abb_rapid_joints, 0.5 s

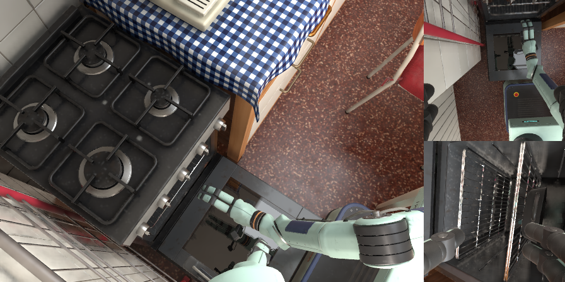R joints -50 87 -25 93 54 -50 12, 714 127 511, 88 8 -47, 47 4 88, 79, tips 0 -51 176, 15 50 178, -15 50 178. L joints -23 17 -20 61 -62 130 43, 542 318 1088, 0 0 -100, 0 -100 0, 152, tips 0 92 177, 15 -91 178, -15 -91 178. Torso joints 274. Camera 600 296 1732, 18 -27 -95, -83 -56 0
T_ROB_R: MoveAbsJ [-50.0,87.4,-25.1,93.1,54.2,-50.4,11.9], vmax, fine, tool0;
T_ROB_R: g_MoveTo 78.8;
T_ROB_R: Set_thumb [0.0,-51.4,176.4];
T_ROB_R: Set_index [15.2,49.8,177.8];
T_ROB_R: Set_middle [-15.2,49.9,178.3];
T_ROB_L: MoveAbsJ [-22.9,17.3,-20.4,60.9,-61.7,130.4,42.7], vmax, fine, tool0;
T_ROB_L: g_MoveTo 152.3;
T_ROB_L: Set_thumb [0.0,92.0,176.6];
T_ROB_L: Set_index [15.2,-90.6,178.0];
T_ROB_L: Set_middle [-15.2,-90.6,178.0];
Set_torso [273.6];

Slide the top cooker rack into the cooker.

T_ROB_R: MoveAbsJ [-52.5,86.2,-24.4,97.9,56.2,-53.4,14.3], vmax, fine, tool0;
T_ROB_R: g_MoveTo 79.9;
T_ROB_R: Set_thumb [0.0,-51.8,176.3];
T_ROB_R: Set_index [15.2,50.6,177.6];
T_ROB_R: Set_middle [-15.2,50.9,177.5];
T_ROB_L: MoveAbsJ [-22.9,17.3,-20.4,60.9,-61.7,130.3,42.8], vmax, fine, tool0;
